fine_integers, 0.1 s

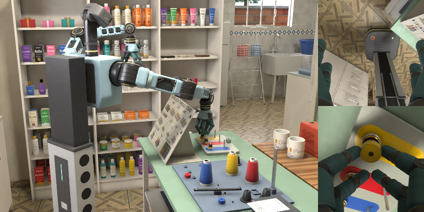R 577 -319 64, 0 0 -100, 96 -28 0, 22, tips 18 -19 131, 19 19 131, -19 8 128, -19 -10 128. L 472 147 417, 0 0 -100, 0 -100 0, 112, tips 19 66 131, 19 -66 131, -19 -66 131, -19 66 131. Base. Camera -1009 -1306 672, 75 62 -24, 64 -77 -1
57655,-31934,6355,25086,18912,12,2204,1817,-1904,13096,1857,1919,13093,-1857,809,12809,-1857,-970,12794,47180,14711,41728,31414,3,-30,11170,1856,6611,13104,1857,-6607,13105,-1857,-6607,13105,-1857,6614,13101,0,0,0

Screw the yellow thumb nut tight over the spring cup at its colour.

56774,-31435,6265,29477,10882,-2,712,1833,-1299,12903,1857,770,12714,-1857,801,12813,-1857,-1009,12775,47193,14715,41730,31427,2,-19,11170,1856,6610,13104,1857,-6607,13105,-1857,-6607,13105,-1857,6614,13101,2,1,0
